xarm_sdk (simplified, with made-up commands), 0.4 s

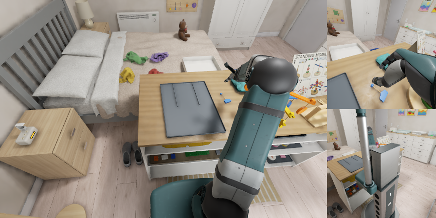R 700 -309 950, 47 19 -86, 50 -86 7, 21, tips 15 22 125, 15 72 125, 6 44 74. Base. Head -6 50. Camera 17 165 1525, 64 -6 -77, -10 -100 0
arm.set_servo_cartesian([700.0, -309.0, 949.6, 175.1, -30.0, 32.4])
arm.set_gripper_position(187)
arm.move_thumb(15.2, 21.7, 124.7)
arm.move_index(15.4, 71.8, 125.3)
arm.move_middle(6.5, 43.9, 74.3)
base.move(0.0, 0.0, 0.0)
head.move(-5.5, 50.0)

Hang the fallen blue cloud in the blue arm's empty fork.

arm.set_servo_cartesian([755.8, -333.9, 883.8, 178.6, -42.7, 21.1])
arm.move_thumb(15.4, 21.6, 124.6)
arm.move_index(15.3, 71.8, 125.3)
arm.move_middle(6.5, 43.3, 73.8)
base.move(0.1, 0.0, 0.0)
head.move(-5.6, 50.0)
